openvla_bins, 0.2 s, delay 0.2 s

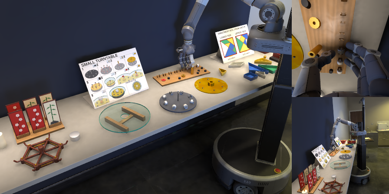R 319 -248 2120, 5 86 51, -44 -44 78, 29, tips 0 -28 176, 30 25 178, 0 25 178, -30 25 178. Base. Camera 972, -4 -85 -53

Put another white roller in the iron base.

128 131 129 128 128 128 26 128 133 126 128 126 128 128 125 128 128 125 128 128 128 128
